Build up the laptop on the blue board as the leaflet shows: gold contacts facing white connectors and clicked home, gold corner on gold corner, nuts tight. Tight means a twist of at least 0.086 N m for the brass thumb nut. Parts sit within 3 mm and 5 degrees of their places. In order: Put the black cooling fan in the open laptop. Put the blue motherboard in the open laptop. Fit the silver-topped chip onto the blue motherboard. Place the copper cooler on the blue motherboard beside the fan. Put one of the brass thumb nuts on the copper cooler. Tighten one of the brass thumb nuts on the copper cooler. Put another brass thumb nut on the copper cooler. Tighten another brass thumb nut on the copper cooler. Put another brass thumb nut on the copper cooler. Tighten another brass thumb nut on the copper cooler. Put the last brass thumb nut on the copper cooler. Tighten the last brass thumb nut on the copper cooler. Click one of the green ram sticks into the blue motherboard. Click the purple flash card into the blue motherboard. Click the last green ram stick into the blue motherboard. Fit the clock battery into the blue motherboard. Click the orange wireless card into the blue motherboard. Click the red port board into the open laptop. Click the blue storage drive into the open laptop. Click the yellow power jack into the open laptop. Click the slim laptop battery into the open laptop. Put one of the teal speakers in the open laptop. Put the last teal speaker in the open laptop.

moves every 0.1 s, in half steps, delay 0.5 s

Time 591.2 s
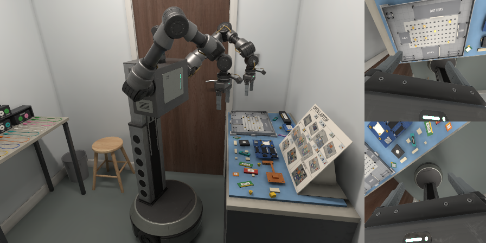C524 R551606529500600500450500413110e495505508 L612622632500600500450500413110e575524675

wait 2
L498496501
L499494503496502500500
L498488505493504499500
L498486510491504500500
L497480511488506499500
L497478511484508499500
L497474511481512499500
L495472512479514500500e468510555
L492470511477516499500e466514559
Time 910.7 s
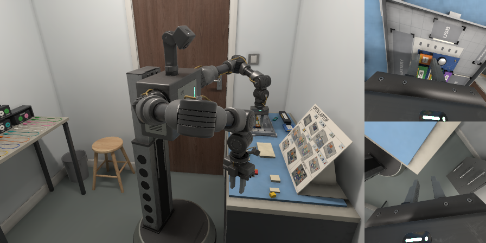C524 R550657428500600500568500427031e510562390 L622670600500600500402500517029e593576647

hold
hold
L500502500500500500510
L500502500500500500506
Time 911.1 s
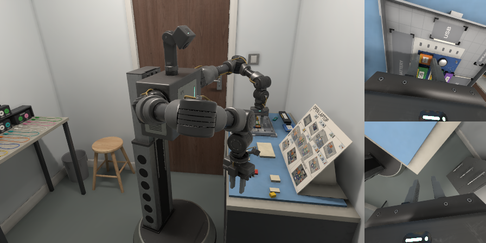C524 R550657428500600500568500427031e510562390 L622671600500600500402500517029e593576647

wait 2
L500496500
L499488498
L499486498
L499492498502500499500
L500498500
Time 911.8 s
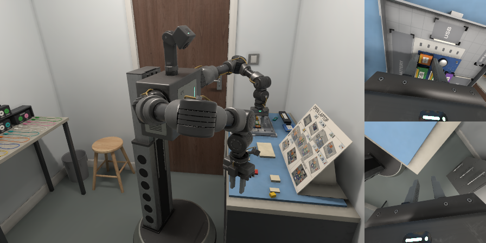C524 R550657428500600500568500427031e510562390 L622671600500600500402500517035e593576647

hold
hold
L500500500500500500478
hold
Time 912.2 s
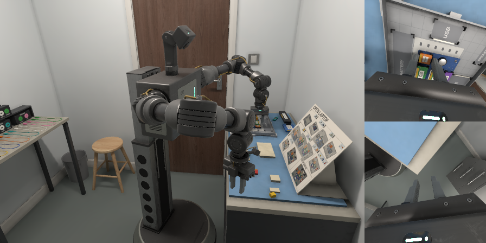C524 R550657428500600500568500427031e510562390 L622669600500600500402500517035e593575647

hold
hold
hold
hold
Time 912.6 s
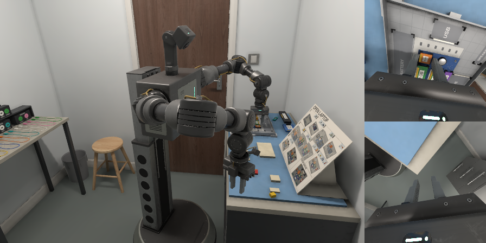C524 R550657428500600500568500427031e510562390 L622669600500600500402500517035e593575647

L498502501
L500506500
L500512500
L500516500
L500520500
L500526500
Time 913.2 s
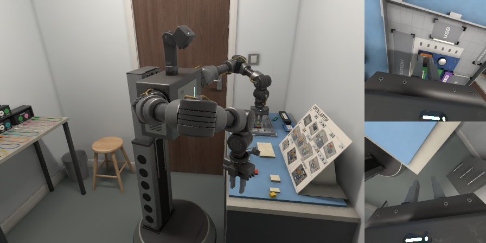C524 R550657428500600500568500427031e510562390 L622669600500600500402500517013e593575646

L498530501
hold
L498524501e500516504
L498512501e498518505
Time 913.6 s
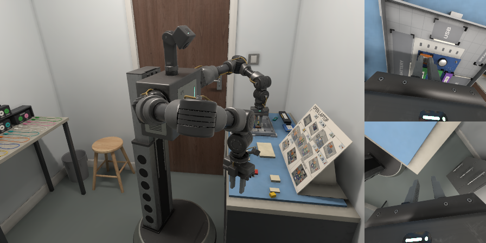C524 R550657428500600500568500427031e510562390 L622671600500600500402500517013e593576646

L498498501e496504506
L498482501e495494504
L500474500
hold
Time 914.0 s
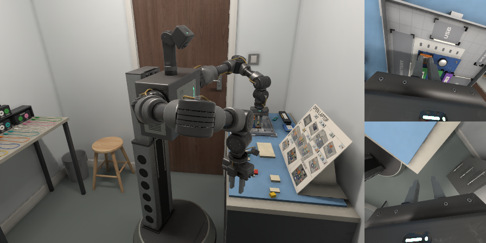C524 R549657428501600500568500427031e510562390 L622671600501600501402501517013e593576646

hold
L500500500
hold
L499498498500500500540
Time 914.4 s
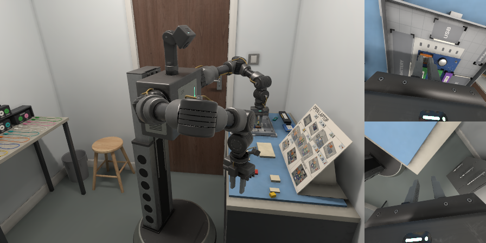C524 R550657428500600500568500427031e510562390 L622669600500600500402500517013e593576647

L496486491500500500540
L491476480500500500540
R500500500 L483478455500502500540
L474486431500502500540
